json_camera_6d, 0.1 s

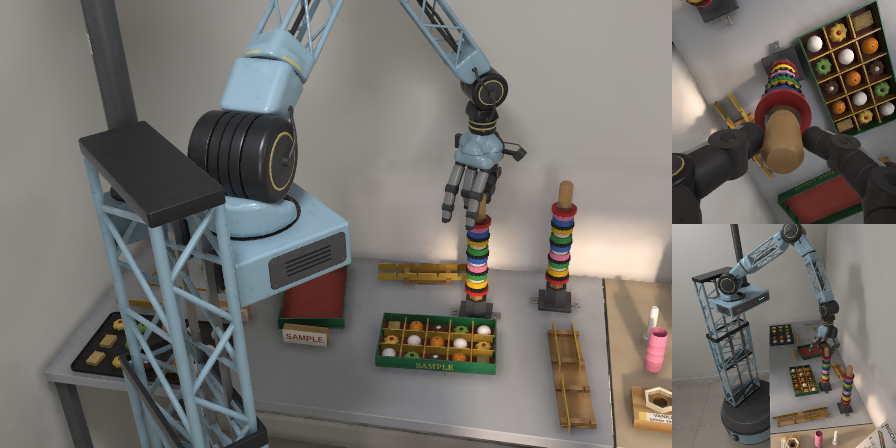R 329 -54 1847, 6 86 51, -61 44 -66, 29, tips 0 -28 175, 30 95 176, 0 24 178, -30 95 176. Base. Camera 2009, -6 -86 -51
{"arm": {"position": [0.329, -0.054, 1.847], "rotation": [0.790, 0.273, -0.549, -0.610, 0.436, -0.661], "gripper": 0.029, "thumb": [0.000, -0.028, 0.175], "index": [0.030, 0.095, 0.176], "middle": [0.000, 0.024, 0.178], "ring": [-0.030, 0.095, 0.176]}, "base": [0.000, 0.000, 0.000]}

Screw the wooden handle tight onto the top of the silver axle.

{"arm": {"position": [0.328, -0.055, 1.847], "rotation": [0.803, 0.263, -0.534, -0.593, 0.442, -0.673], "gripper": 0.036, "thumb": [0.000, -0.031, 0.175], "index": [0.030, 0.097, 0.175], "middle": [0.000, 0.028, 0.177], "ring": [-0.030, 0.097, 0.175]}, "base": [0.000, 0.000, 0.000]}
